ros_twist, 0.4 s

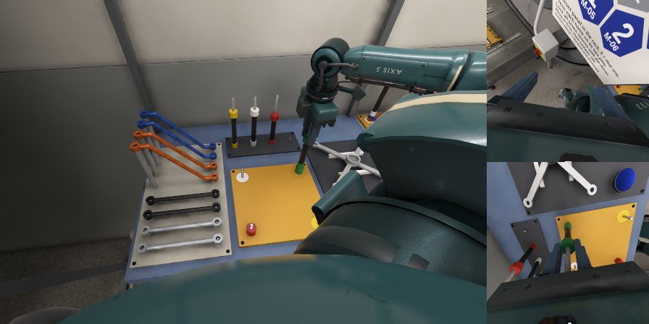R 312 -490 153, 0 -1 -100, -85 52 0, 25. L 108 321 525, 54 -2 -84, 9 -99 8, 110. Base. Head -42 48. Camera 88 -53 560, 50 -45 -74, -67 -74 0

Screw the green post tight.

right_twist: {linear: {x: 0.001, y: 0.001, z: 0.000}, angular: {x: -0.01, y: 0.00, z: -0.01}}
right_gripper: {position: 0.046}
left_twist: {linear: {x: 0.000, y: 0.000, z: 0.000}, angular: {x: 0.00, y: 0.00, z: 0.00}}
left_gripper: {position: 0.110}
cmd_vel: {linear: {x: 0.000, y: 0.000}, angular: {z: 0.000}}
head: {pan: 0.00, tilt: 0.00}
